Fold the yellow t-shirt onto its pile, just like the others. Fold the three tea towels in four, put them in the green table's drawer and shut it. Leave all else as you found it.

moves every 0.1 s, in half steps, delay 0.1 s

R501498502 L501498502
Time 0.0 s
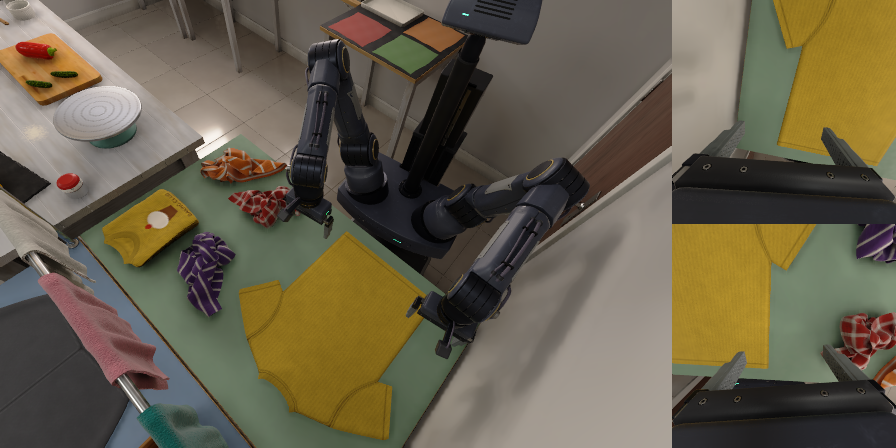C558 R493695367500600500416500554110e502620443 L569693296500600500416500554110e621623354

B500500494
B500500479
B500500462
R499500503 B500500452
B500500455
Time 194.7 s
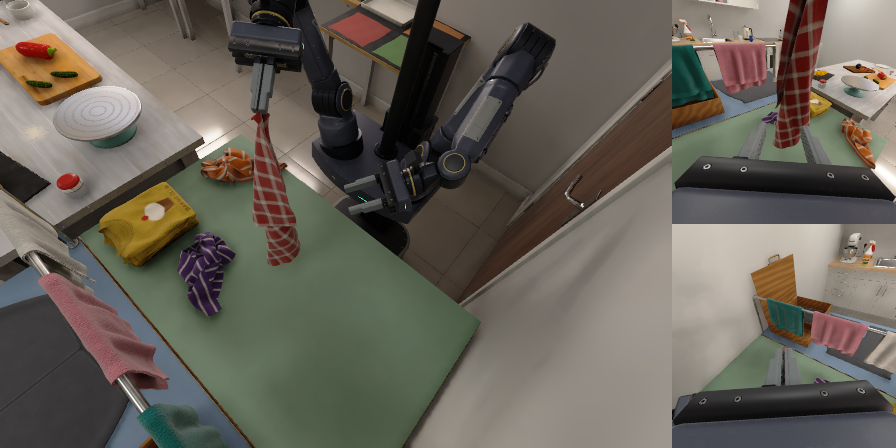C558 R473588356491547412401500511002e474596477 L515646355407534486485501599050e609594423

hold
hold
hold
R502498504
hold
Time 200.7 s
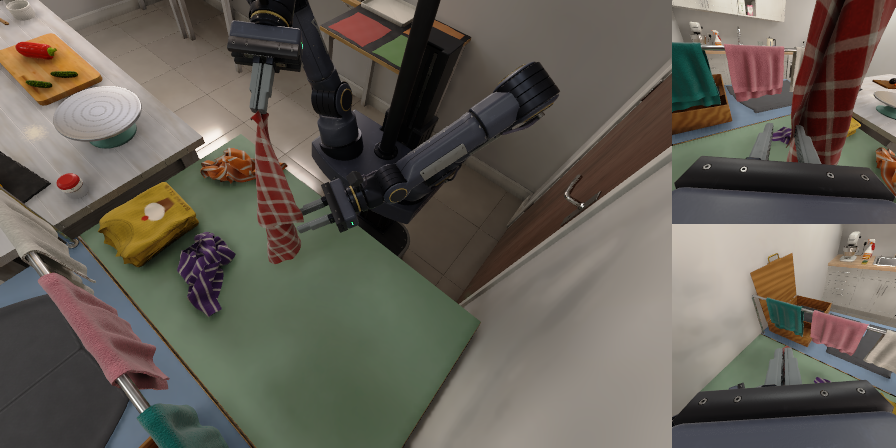C558 R473588356491547412401500511002e474596477 L486656345409528469468500595030e599594388

hold
hold
hold
hold
hold
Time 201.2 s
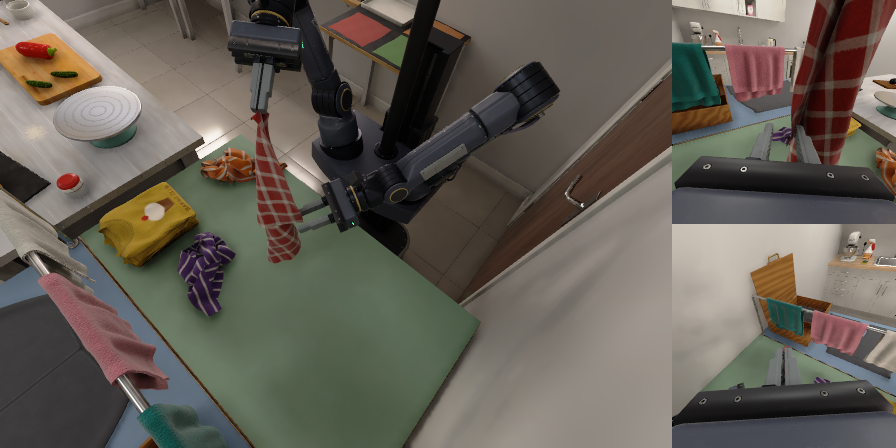C558 R473588356491547412401500511002e474596477 L486656345409528469467500595030e599594388

hold
L500498504500500500490
L500498504500500500480
L500498504
L500498504500500500470
hold
L500500504
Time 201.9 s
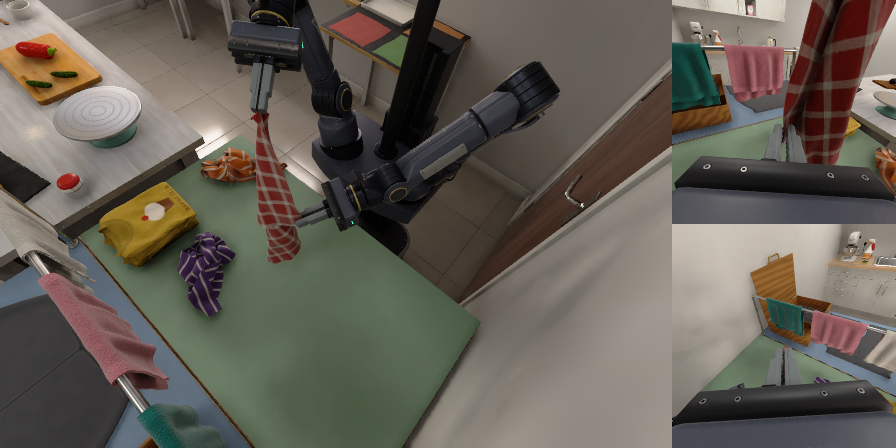C558 R473588356491547412401500511002e474596477 L486656346409528469467500595002e599594388

hold
hold
L502498504
hold
hold
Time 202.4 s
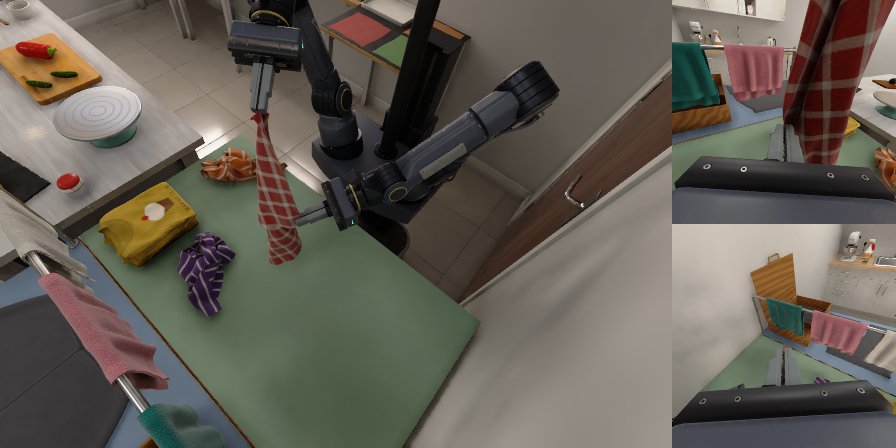C558 R473588356491547412401500511002e474596477 L486656346409528469467500595002e599594388

hold
hold
hold
R499500503499498503500 L504494495500506500500
R496502502500494504500 L510492490499510498500
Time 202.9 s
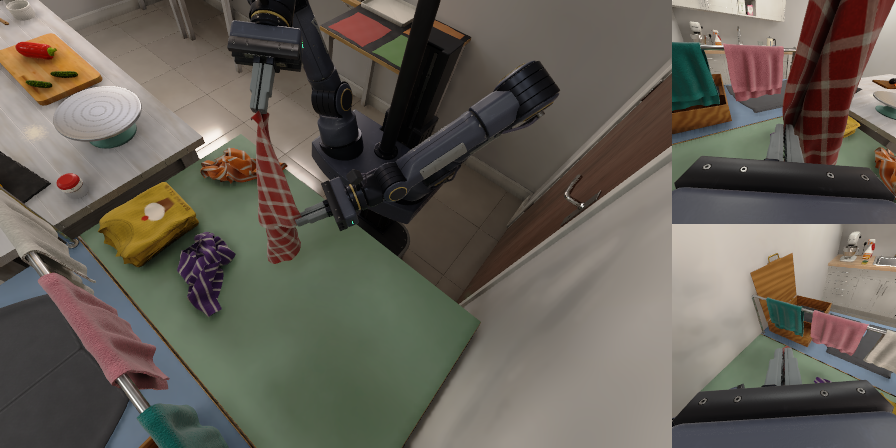C558 R473588356491547412401500510002e474596477 L486656346409528470469500595002e599594388

R496504502500492504500 L516490482500512496500
R496506502500492504500 L517488482499514494500
R496506502500492504500 L517490482499516494500
R496506500498490505500 L519488481499518494500
R495508498498488505500 L518488479501518493500
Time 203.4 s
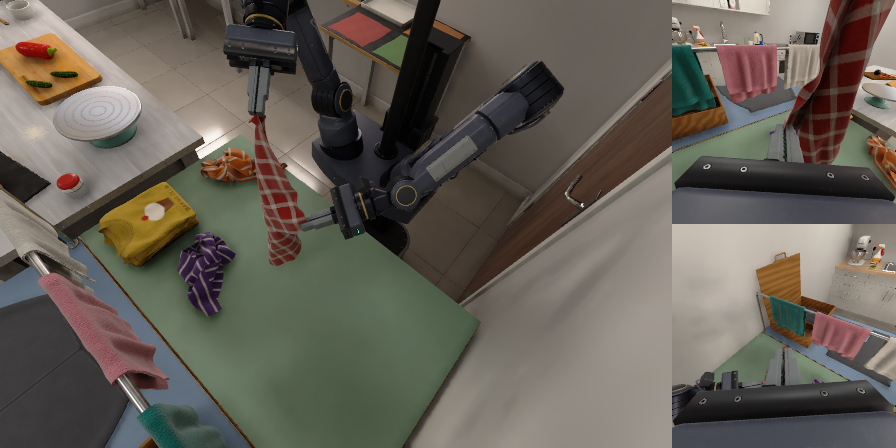C558 R471590356496546412400496502002e473597478 L490653340407532481481502598002e601595389

R496508500499488507500 L520486478500518491500
R496510500501488506500 L522486477500520491500
R497510499501488506500 L522484474500522491500
R496512497499486507500 L522484474500522491500
R496512497500486509500 L521482475500522491500
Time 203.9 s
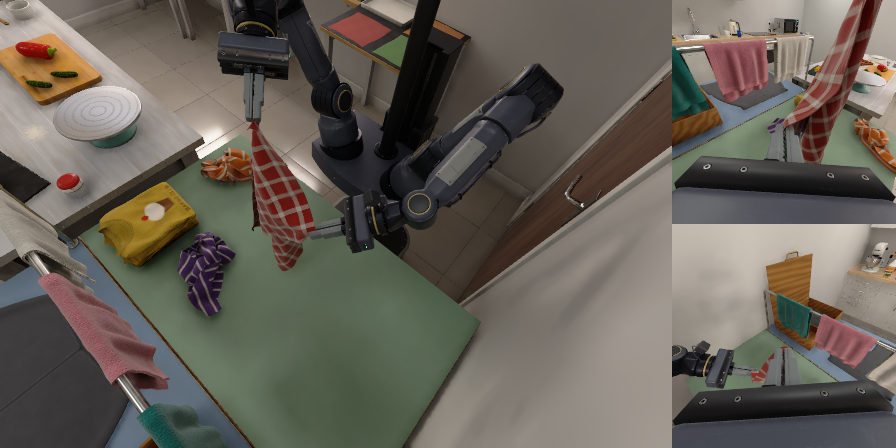C558 R470593355503547412401490491002e470598478 L496649334408539498499503600002e600595386

R496512497500486509500 L522480474500522491500
R496512497500486509500 L521480472500524491500
R498514496499484507500 L521480472500526491500
R498514496499484507500 L521478472500526491500e468508467
R497516495499484507500 L521476472500524491500
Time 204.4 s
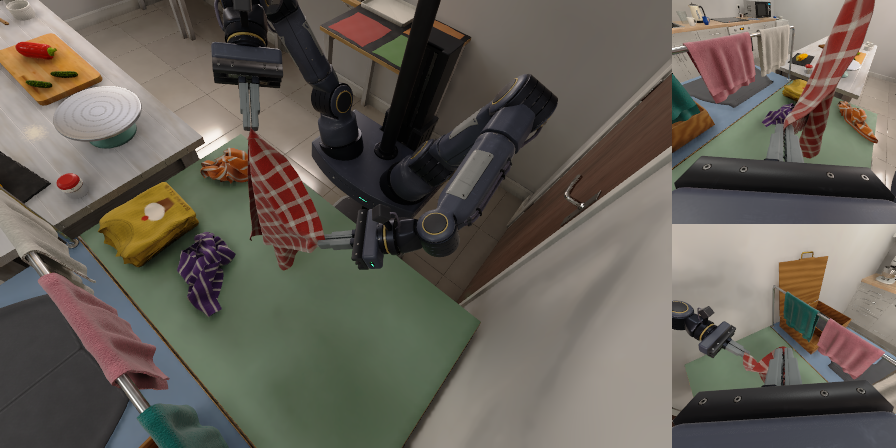C558 R469597353512547413404483478002e466600477 L501644326413546517520502598002e595597379

R498514496500484509500e475514488 L521476475498526492500
R498516496500484509500e476516486 L521478472499526489500
R499516494500484509500e478516485 L521478472497524490500
R499518494500484509500e480516484 L521476472491518491500
R500516496500484509500 L522474474483512493500
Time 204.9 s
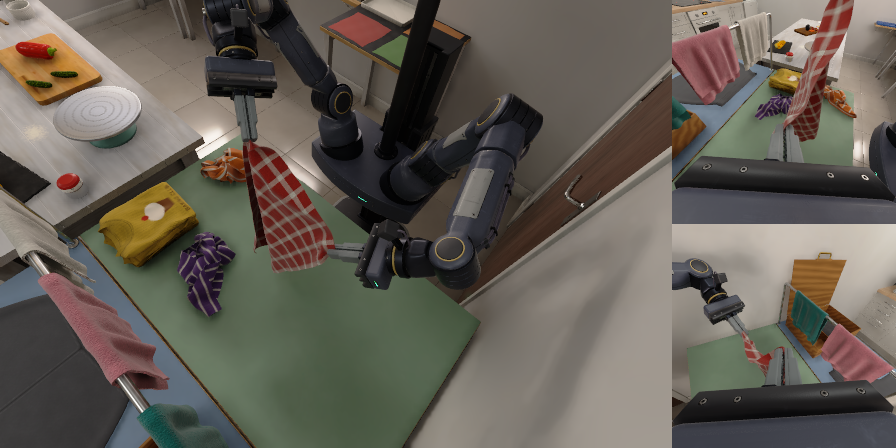C558 R468601351520548415410476465002e461603473 L507639318422554532539502592002e587601370

R500516496500484509500 L521474475478508494500
R499516494500486509500 L519474476478506494500
R501518493499486507500 L518476474478506494500
R501518493499484507500 L519476476478506494500
R499518494499484507500 L517476477478506494500
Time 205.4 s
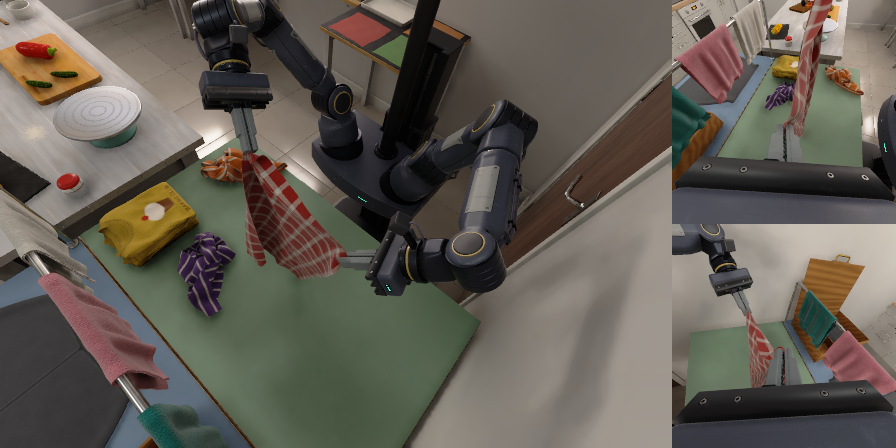C558 R468606349528550418417470453002e456607469 L512633311428565525545516588002e586602368

R501518493500486509500 L517476477478506494500
R503516494500486509500 L517476477478506494500
R503516494500486509500 L516476480480506493500
R502518495499486507500 L516476480481506494500
R501518493499486507500 L515476481481506494500
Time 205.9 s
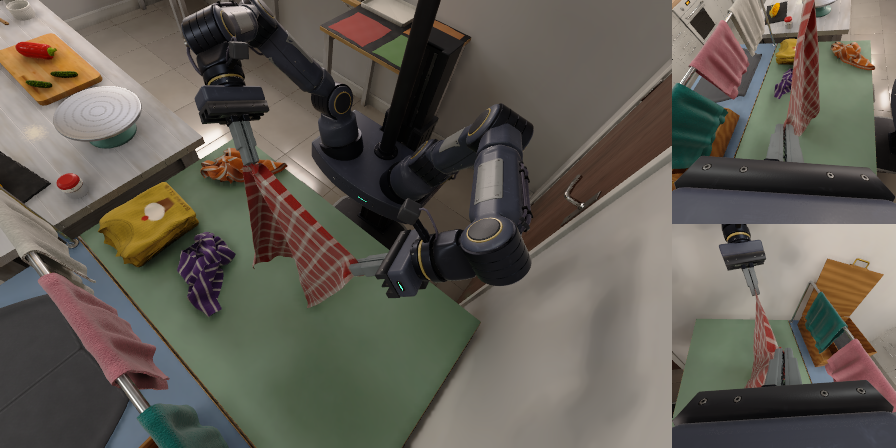C558 R468611347534552422426464443002e453611464 L516627305433573517551529581002e583603366

R502516495499488507500 L515476481481506494500
R502514495499488507500 L514476483483504493500
R502516495501490506500 L512478484484504495500
R502516495501490506500 L512480484485504497500
R503514496501490506500 L513482486486504496500
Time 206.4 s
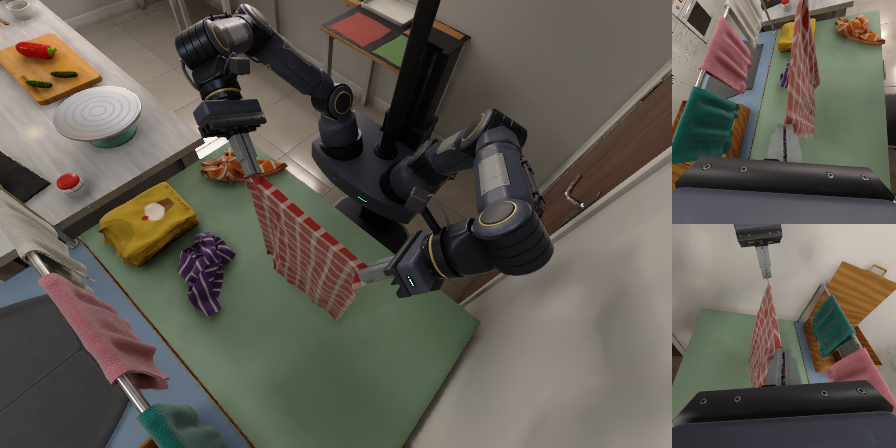C558 R469615344540554426434460436002e451614460 L518622301437577509556538574002e581604364

R501512497501490506500 L514482488486504496500
R499510498500494504500 L510482490486504496500
R497510499500496504500 L509484491489502497500
R496506502500498504500 L508490493494500497500
hold
